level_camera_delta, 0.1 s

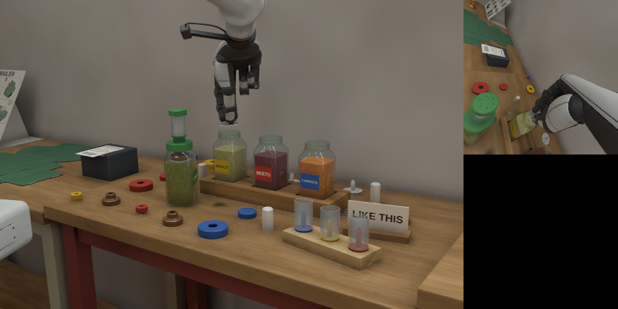R -13 205 1225, 1 100 9, -11 -8 99, 0, tips 20 56 176, 34 75 178, 9 77 177, -14 58 88, -30 57 80. Base. Camera 393, -1 24 97, 100 3 0

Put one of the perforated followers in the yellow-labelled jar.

R501507499499499501500t501504499i499497499m500500500r500500500l501500500 B500500500
